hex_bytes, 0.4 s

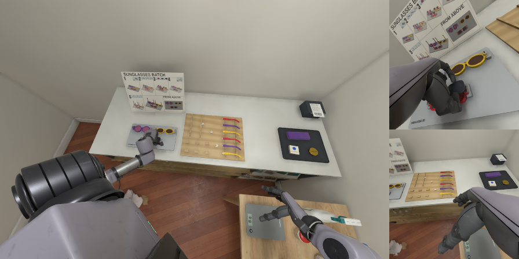R 268 583 -41, -57 82 -3, 44 34 83, 96, tips 15 -12 123, 26 105 124, 5 106 125, -16 106 122, -40 102 103. L -263 860 325, 0 100 0, 14 0 -99, 14, tips 15 -26 108, 23 -65 110, 5 -45 64, -12 -43 57, -28 -40 52. Base. Head 46 65. Camera 1727, 0 91 42, 100 0 0

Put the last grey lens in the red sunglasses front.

8008008008008008000008008008008008008008008008008008008008008008007388268A58047FF831FFF800800800800800800800800800800800800800800800800800800800800
